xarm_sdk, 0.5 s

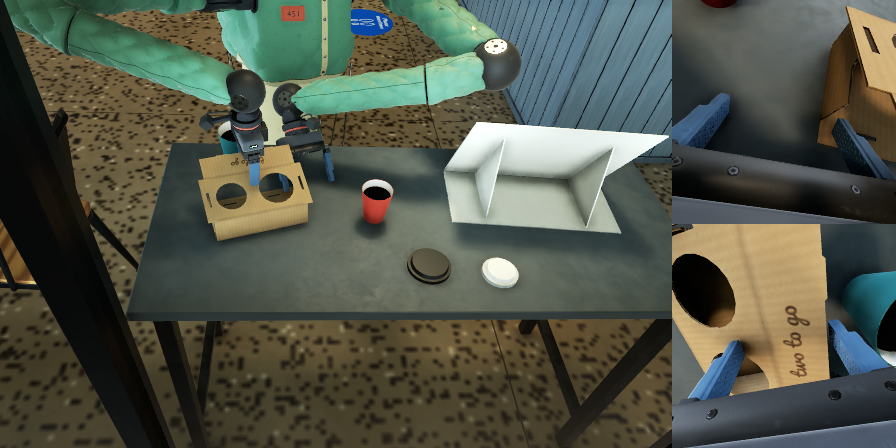R 581 -280 948, -5 0 -100, -100 -4 5, 90. L 585 -131 866, 70 4 -71, 6 -100 1, 110. Base. Camera 1547 -464 1765, -64 28 -72, 34 94 6
right.set_servo_cartesian([581.2, -280.4, 947.6, 177.3, 0.1, -87.6])
right.set_gripper_position(695)
left.set_servo_cartesian([585.1, -130.6, 866.2, 179.1, -44.9, 4.2])
left.set_gripper_position(848)
base.move(0.0, 0.0, 0.0)

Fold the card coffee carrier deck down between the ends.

right.set_servo_cartesian([582.7, -279.2, 944.2, 177.0, -0.3, -89.6])
right.set_gripper_position(692)
left.set_servo_cartesian([579.8, -131.2, 870.0, 181.3, -44.0, 0.6])
left.set_gripper_position(850)
